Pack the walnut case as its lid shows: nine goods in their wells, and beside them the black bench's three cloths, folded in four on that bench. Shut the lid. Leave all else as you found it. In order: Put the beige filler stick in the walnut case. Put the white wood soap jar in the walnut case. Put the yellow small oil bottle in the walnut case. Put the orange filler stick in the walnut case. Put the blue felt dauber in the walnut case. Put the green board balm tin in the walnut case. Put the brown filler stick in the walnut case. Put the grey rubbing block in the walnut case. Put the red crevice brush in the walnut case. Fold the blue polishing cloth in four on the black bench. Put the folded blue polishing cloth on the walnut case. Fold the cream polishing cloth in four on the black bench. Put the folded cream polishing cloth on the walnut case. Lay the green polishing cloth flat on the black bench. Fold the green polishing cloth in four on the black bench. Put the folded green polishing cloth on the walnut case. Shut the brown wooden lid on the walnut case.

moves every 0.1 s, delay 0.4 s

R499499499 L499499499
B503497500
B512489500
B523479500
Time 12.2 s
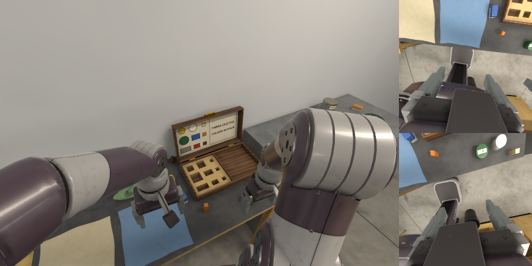C541 R548650330500600500593501537094e536539287 L474629310499600499593501536094e452537255 E479541

B533470500
R503503508 B539464500
B541461500
B540462500
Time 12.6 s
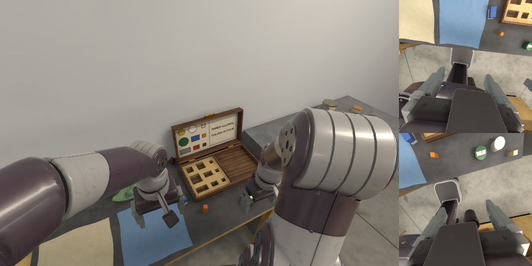C540 R548649331500600500593500537094e537539288 L474628311500600500593500536094e452537256 E479541

B535467500
B525477500
B515486500
L497499494
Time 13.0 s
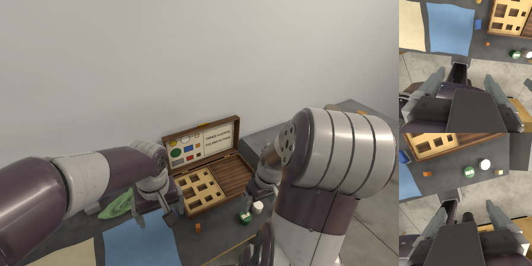C541 R548650330499600499593501537094e535539283 L474629310499600499593501536094e450537251 E479541

hold
hold
hold
hold
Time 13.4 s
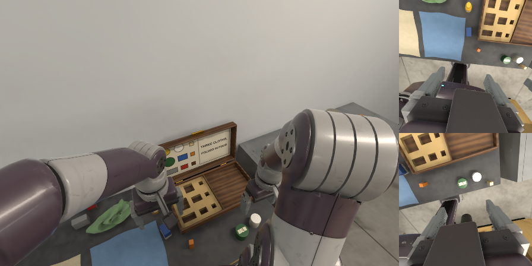C541 R547650329499600499593501537094e535539283 L473629309499600499593501536094e450537251 E479541

hold
hold
hold
hold
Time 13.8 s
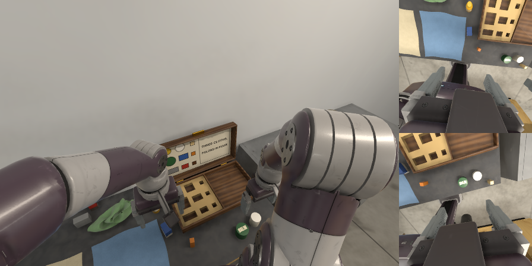C540 R548650330499600499593501537094e537539287 L474629310499600499593501536094e452537255 E479541

hold
E503507
E511527
E522552
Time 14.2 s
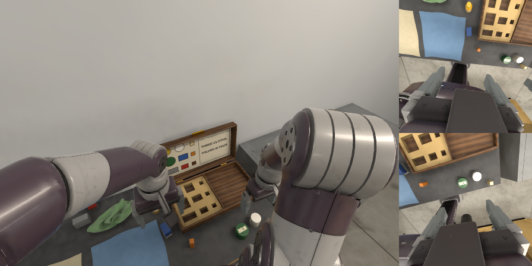C540 R548650330499600499593501537094e537539287 L474629310499600499593501536094e452537255 E479541

E528566
E524557
hold
hold
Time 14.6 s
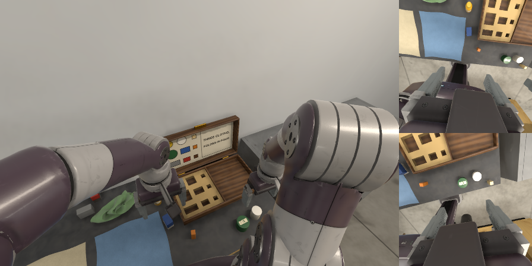C546 R552648329499600499594501533094e539537286 L477627312499600499594501533094e453535257 E481546

hold
hold
hold
hold
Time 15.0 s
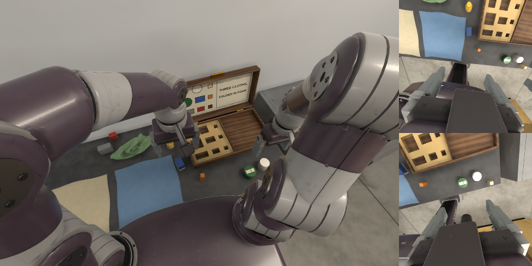C557 R559644328499600499597501525094e543533286 L484623316499600499597501525094e455532264 E485557

hold
R506506501500500500495
R514514502500499500487
R522522504
R527527505500499499490
R531531505501498499500
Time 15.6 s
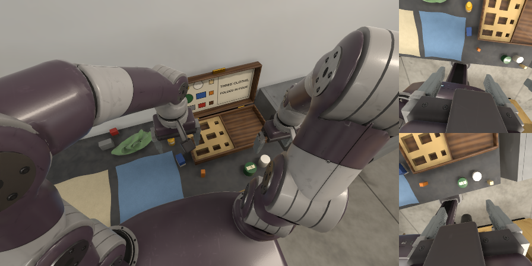C557 R561645328499600499597501525089e544533287 L484623316499600499597501525094e455531264 E486557

R533533506501498499491
R533532506
R533532505501499499489
R532534505501498498500
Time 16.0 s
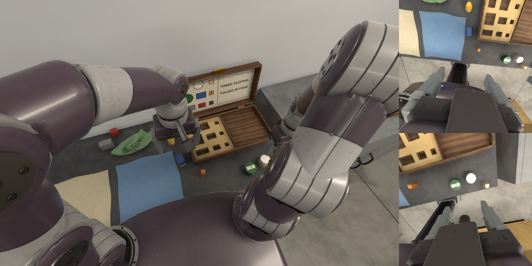C557 R570655329499600499596501527071e551537295 L484623316499600499597501525094e455531264 E486557

R529535505
R522536504
R514536502500499499500
R507531500
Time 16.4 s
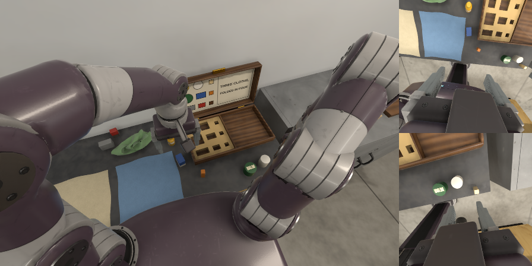C557 R584670332498600500596502529051e565547307 L484623316499600499597501525094e455531264 E486557

R502522500501500499503
R499511499
R499502499501500499496
hold
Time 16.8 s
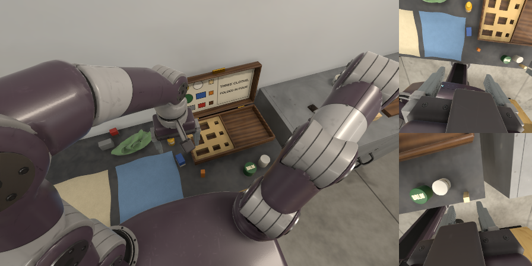C557 R592686333499600499595501530051e576560315 L484623316499600499597501525094e455531264 E486557

hold
hold
hold
hold
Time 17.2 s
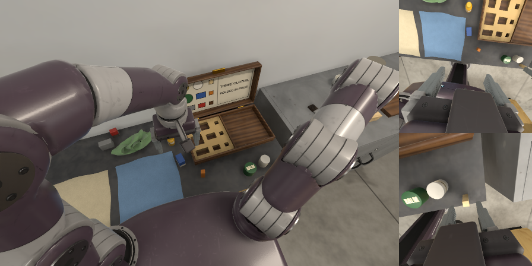C557 R593690333500600500595500530050e579565318 L484623316499600499597501525094e455531264 E486557

hold
R499498499
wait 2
R499499499
hold
R499500499500500500497
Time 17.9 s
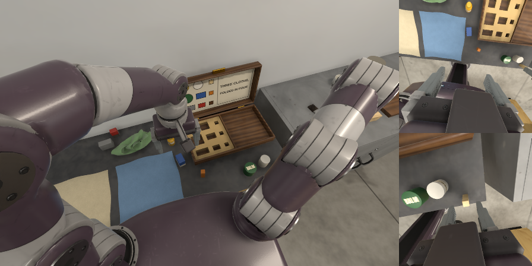C557 R593690333500600500595500530050e578565318 L484623316499600499597501525094e455531264 E486557

R499506499
R500512499500500500496
R500517499
R500519499500500499497
R499517499
R499512499
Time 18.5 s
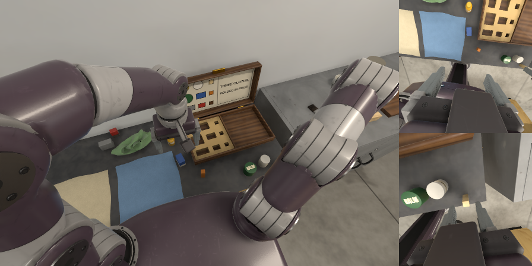C557 R593691333500600500595500530047e579566318 L484623316499600499597501525094e455531264 E486557

R499506498
hold
hold
R499499499500501500495
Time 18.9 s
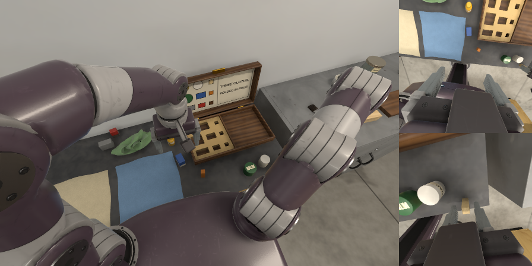C557 R593699333500600500595500530040e581573321 L484623316499600499597501525094e455531264 E486557

hold
R500499499500500500495
hold
R499499499500500500495
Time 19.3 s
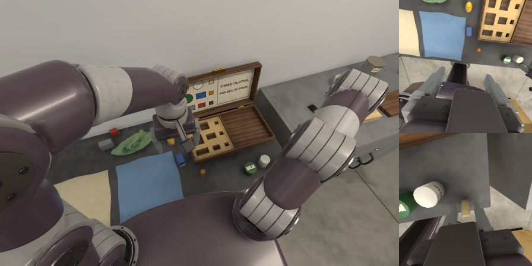C557 R593701333500600500595500530038e582575321 L484623316499600499597501525094e455531264 E486557

hold
R499499500501500500495
hold
R499499499500500500495
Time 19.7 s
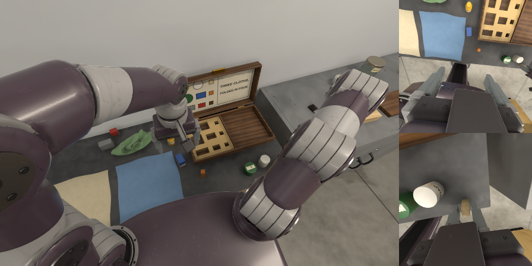C557 R593701333500600500595500530030e582575321 L484623316499600499597501525094e455531264 E486557

hold
R499499499500500500495
hold
hold
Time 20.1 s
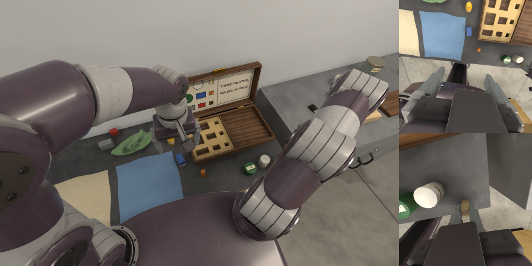C557 R593701333500600500595500530020e582575321 L484623316499600499597501525094e455531264 E486557

hold
R500490499
R500479499
R499469499
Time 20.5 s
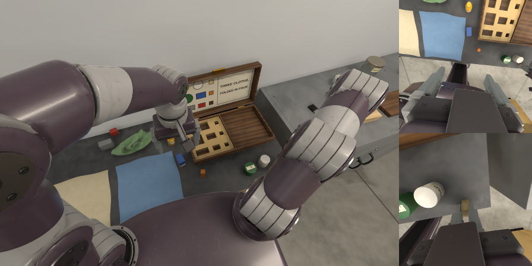C557 R593701333500600500596500530017e582575321 L484623316499600499597501525094e455531264 E486557

R498464499
R495462502
R490465507
R480473517
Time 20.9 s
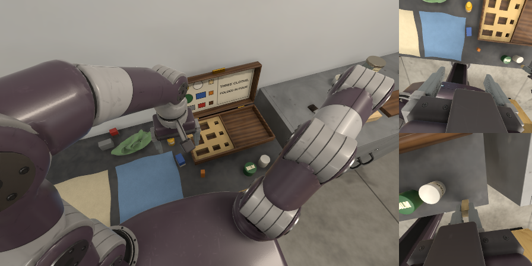C557 R593696333500600500596500530017e581571320 L484623316499600499597501525094e455531264 E486557

R470482524
R464490530500499501500
R462496532
R461498533
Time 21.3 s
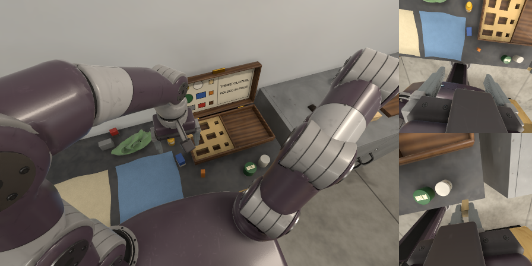C557 R590680336501600500596499530017e574558315 L484623316499600499597501525094e455531264 E486557

R461498533
R460498533501499501500
R460498532
R460498532
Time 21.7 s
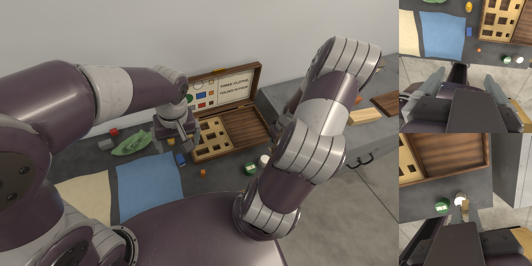C557 R575677348500600499595500530017e563556320 L484623316499600499597501525094e455531264 E486557

R461497532
R460498533
R460498532
R460498532501499500500
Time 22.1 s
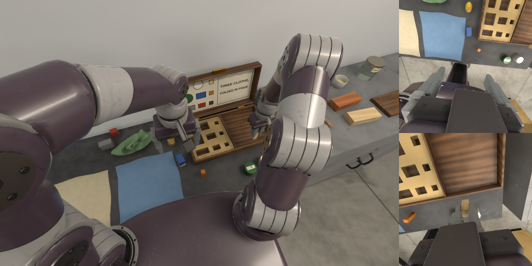C557 R559677362500600499595500531017e552558327 L484623316499600499597501525094e455531264 E486557

R460498532
R461498532
R463500531
R468508526501499501500
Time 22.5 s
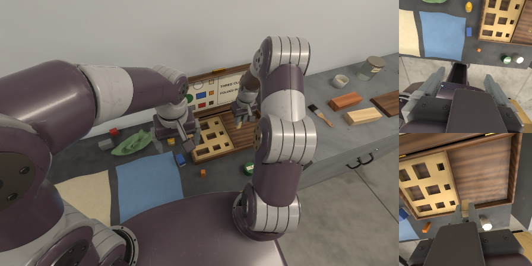C557 R542676376500600499595500531017e542562333 L484623316499600499597501525094e455531264 E486557

R475516520
R485524512
R493529505
R498527501
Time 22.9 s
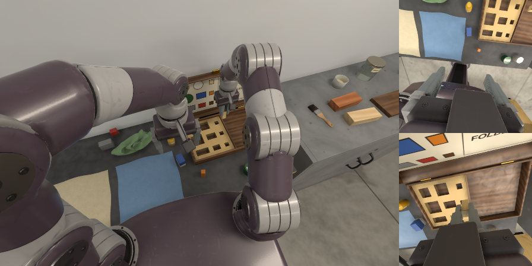C557 R526676390501600499595499532017e532569339 L484623316499600499597501525094e455531264 E486557

R499521500
R499511499
R499503499
hold
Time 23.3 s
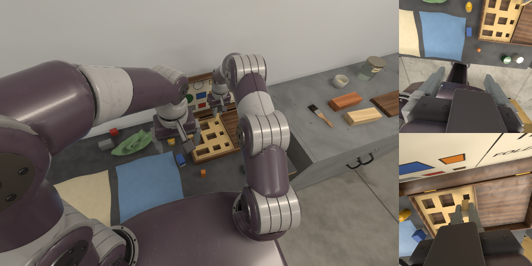C557 R521687394500600499594500533017e528580344 L484623316499600499597501525094e455531263 E486557

R500499499
hold
hold
R501501498
R502504497
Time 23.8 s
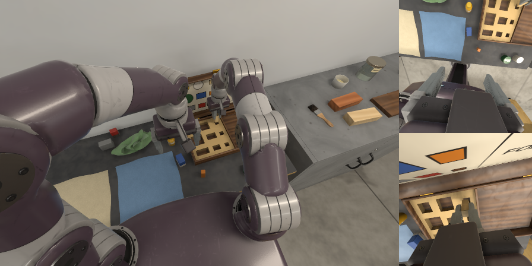C557 R521692395500600500594500533017e528584345 L484623316499600499597501525094e455531264 E486557

R502505497
R501505498
R501503498
hold
hold
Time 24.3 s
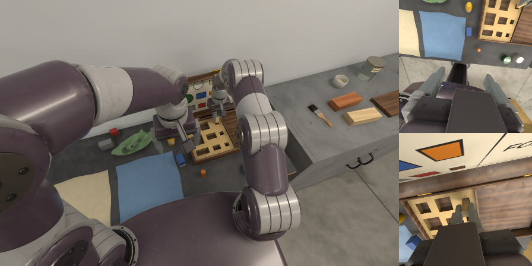C557 R521693394500600500594500533017e528584346 L484623316499600499597501525094e455531264 E486557

hold
R499499499
R498501500
R499502499
R500503499
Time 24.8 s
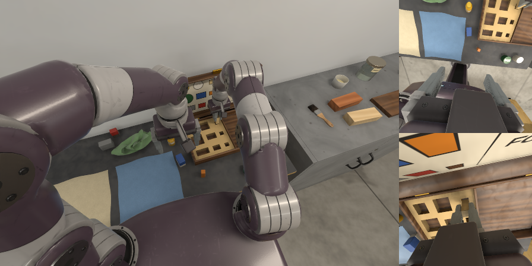C557 R522695394500600500594500533017e528585346 L484623316499600499597501525094e455531264 E486557

R500504499
R499505499
R499505499
R500505499
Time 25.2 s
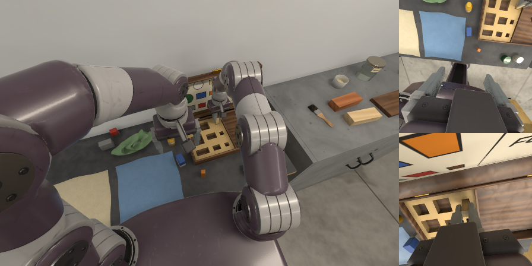C557 R522696394500600500594500533017e528587346 L484623316499600499597501525094e455531264 E486557

R500503499
R500502499
hold
hold
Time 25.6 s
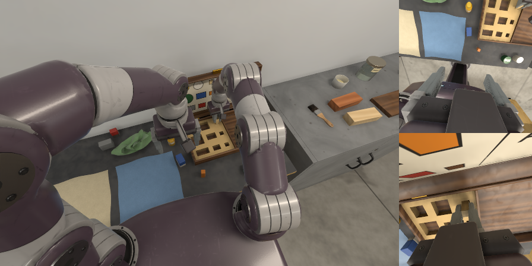C557 R522698394500600500594500533017e528588347 L484623316499600499597501525094e455531264 E486557

hold
R499499499500501500515
R499499499500501500511
R500499499500500500500
hold
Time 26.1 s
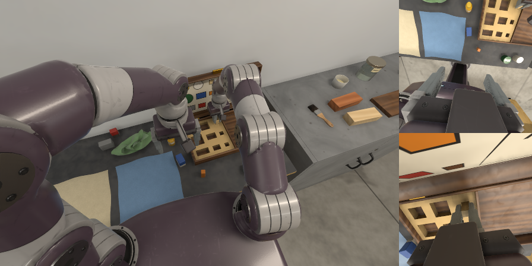C557 R522699394500600500594500533017e528589347 L484623316499600499597501525094e455531264 E486557

hold
hold
R499490498
R499480498
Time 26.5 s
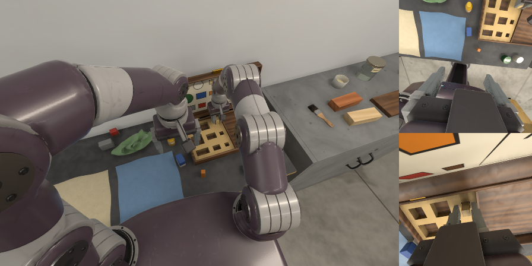C557 R522699394500600500595500532028e528590347 L484623316499600499597501525094e455531264 E486557

R500474499
R501471497500500500504
R505469493
R511469486499500500503
